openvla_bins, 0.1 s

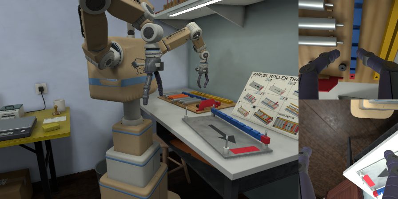R 18 -11 788, 3 97 24, 43 -23 87, 126, tips 0 -74 146, 0 74 147. L 416 -104 1582, 0 97 22, 85 -12 51, 28, tips 0 22 146, 0 -22 146. Base. Camera 428, -3 -97 -24

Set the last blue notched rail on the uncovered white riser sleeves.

128 128 128 128 128 128 255 128 128 128 128 128 128 128 128 128 128 128 128 57 128 128 128 128 128 128 127 130 130
